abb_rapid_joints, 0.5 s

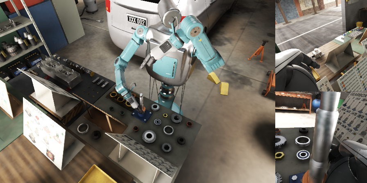R joints 44 24 -53 84 78 -59 -5, 444 -12 91, -40 35 -85, 65 76 0, 35, tips 15 13 124, 15 81 125, 6 44 75. L joints 116 24 -49 61 88 -97 38, 535 119 642, -12 -45 -88, -96 26 0, 70, tips 15 11 123, 16 -105 124, 6 -43 80. Torso joints 350. Base. Camera 1062 423 1105, -54 -40 -74, -56 83 -4
T_ROB_R: MoveAbsJ [44.0,23.8,-52.7,83.6,78.4,-58.8,-4.7], vmax, fine, tool0;
T_ROB_R: g_MoveTo 34.7;
T_ROB_R: Set_thumb [15.3,12.6,124.5];
T_ROB_R: Set_index [15.1,80.8,125.2];
T_ROB_R: Set_middle [6.2,43.8,74.5];
T_ROB_L: MoveAbsJ [116.3,23.6,-48.8,60.8,87.6,-97.1,38.0], vmax, fine, tool0;
T_ROB_L: g_MoveTo 70.4;
T_ROB_L: Set_thumb [15.3,11.4,123.2];
T_ROB_L: Set_index [16.3,-104.9,124.1];
T_ROB_L: Set_middle [5.8,-43.1,80.4];
Set_torso [349.7];
Set_base [0.0,0.0,0.0];

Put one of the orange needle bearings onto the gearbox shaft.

T_ROB_R: MoveAbsJ [45.6,24.4,-51.8,83.6,79.6,-60.6,-4.5], vmax, fine, tool0;
T_ROB_R: g_MoveTo 34.5;
T_ROB_R: Set_thumb [15.2,12.8,124.5];
T_ROB_R: Set_index [15.2,81.5,125.1];
T_ROB_R: Set_middle [6.2,43.8,74.6];
T_ROB_L: MoveAbsJ [112.3,27.5,-47.5,68.1,88.7,-96.6,40.1], vmax, fine, tool0;
T_ROB_L: g_MoveTo 53.8;
T_ROB_L: Set_thumb [15.4,-2.7,124.0];
T_ROB_L: Set_index [15.7,-94.3,124.8];
T_ROB_L: Set_middle [5.8,-43.7,74.0];
